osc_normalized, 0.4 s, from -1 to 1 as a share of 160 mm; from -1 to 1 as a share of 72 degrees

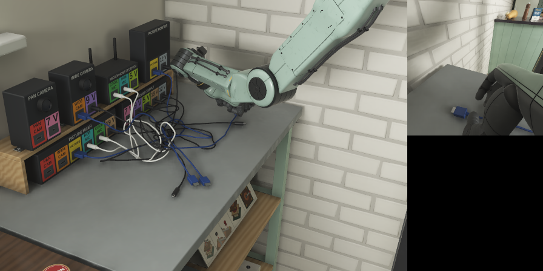R 507 -385 39, 6 -54 -84, -99 -11 0, 16, tips 22 32 128, 23 81 131, 8 52 89, -13 49 79. Base. Camera -47 1004 707, 39 -80 -46, -90 -45 2

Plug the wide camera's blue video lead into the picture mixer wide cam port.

[0.011, -0.153, -0.189, 0.000, 0.000, 0.022, 0.72, 0.000, 0.000, 0.000, 0.000, 0.000, 0.000, 0.000, 0.000, 0.000, 0.000, 0.000, 0.000, 0.000, 0.000, 0.000]
